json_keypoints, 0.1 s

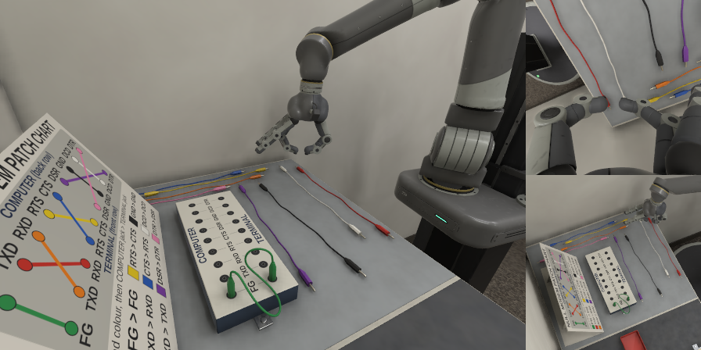R 442 -182 912, 6 -1 -100, 95 -29 6, 17, tips 0 -21 158, 30 125 157, 0 19 160, -30 124 158. Base. Camera 766 480 1213, -26 -85 -46, -96 29 1
{"arm": {"points": [435.0, -180.4, 1032.2, 424.7, -176.5, 911.3, 459.6, -187.1, 913.6], "thumb": [0.0, -20.9, 157.6], "index": [30.3, 124.7, 156.9], "middle": [0.0, 18.9, 160.4], "ring": [-30.3, 124.1, 157.6]}, "base": [0.0, 0.0, 0.000]}

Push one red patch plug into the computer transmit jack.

{"arm": {"points": [411.4, -211.4, 1027.1, 400.6, -209.9, 906.3, 436.8, -212.4, 908.5], "thumb": [0.0, -21.1, 157.6], "index": [30.3, 124.6, 156.9], "middle": [0.0, 18.6, 159.7], "ring": [-30.3, 124.2, 156.6]}}
